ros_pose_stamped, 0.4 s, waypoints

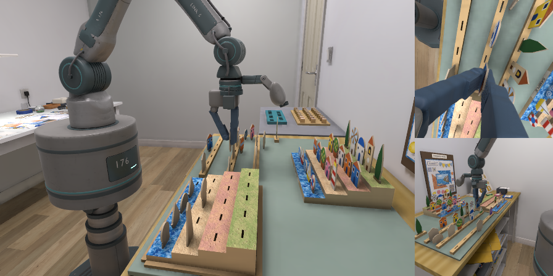R 541 65 106, 1 0 -100, 96 27 1, 2. Base. Camera 822 -616 335, -45 85 -29, 89 46 -3
pose: {position: {x: 0.5413, y: 0.0652, z: 0.1056}, orientation: {x: 0.605, y: 0.797, z: 0.001, w: 0.004}}
gripper: {position: 0.0020}
base: {forward: 0.0000, left: 0.0000, turn_left: 0.000}

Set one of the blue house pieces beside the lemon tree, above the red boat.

pose: {position: {x: 0.5538, y: -0.0214, z: 0.1314}, orientation: {x: 0.605, y: 0.796, z: -0.001, w: 0.000}}
gripper: {position: 0.0000}
base: {forward: -0.0001, left: 0.0000, turn_left: 0.000}
